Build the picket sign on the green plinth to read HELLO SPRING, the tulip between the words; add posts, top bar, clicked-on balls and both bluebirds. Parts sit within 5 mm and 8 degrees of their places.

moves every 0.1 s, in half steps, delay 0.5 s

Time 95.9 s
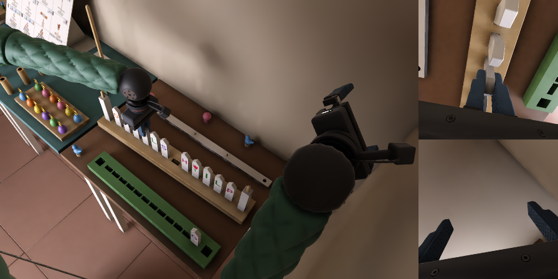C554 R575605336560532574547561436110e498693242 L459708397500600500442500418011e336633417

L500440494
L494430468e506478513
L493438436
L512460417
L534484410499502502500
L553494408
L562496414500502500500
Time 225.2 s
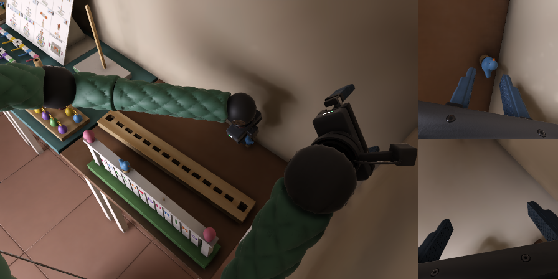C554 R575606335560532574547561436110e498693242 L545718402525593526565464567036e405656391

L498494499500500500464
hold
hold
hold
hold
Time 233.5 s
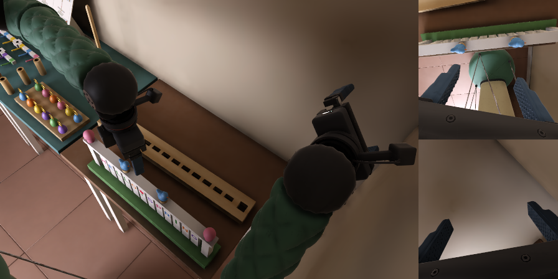C554 R575605335560532574547561436110e498693242 L465653340501600500559500419080e375618425

hold
L497498497
hold
hold
hold
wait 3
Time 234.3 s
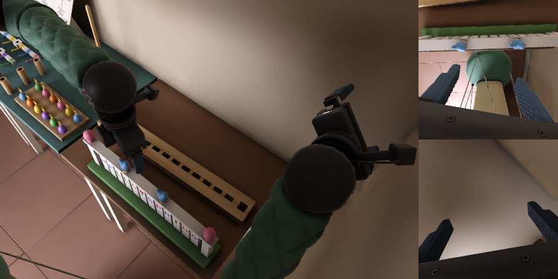C554 R575605335560532574547561436110e498693242 L465653340500600500560499420080e375619425

hold
hold
hold
hold
hold
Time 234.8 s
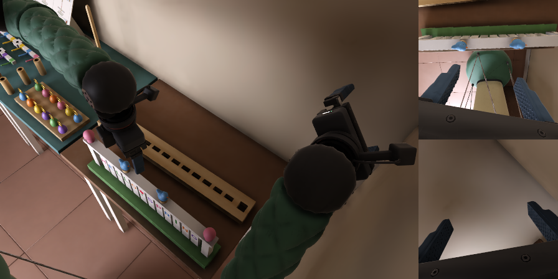C554 R575605335560532574547561436110e498693242 L465653340500600500560499420080e375619425

hold
hold
hold
hold
hold
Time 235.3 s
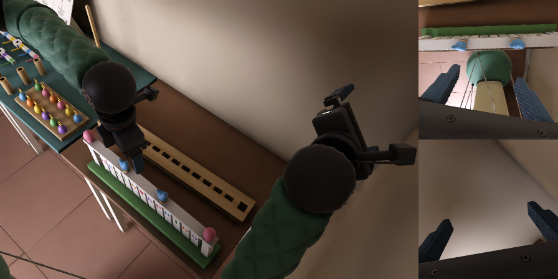C554 R575605335560532574547561436110e498693242 L465653340500600500560499420080e375619425

done
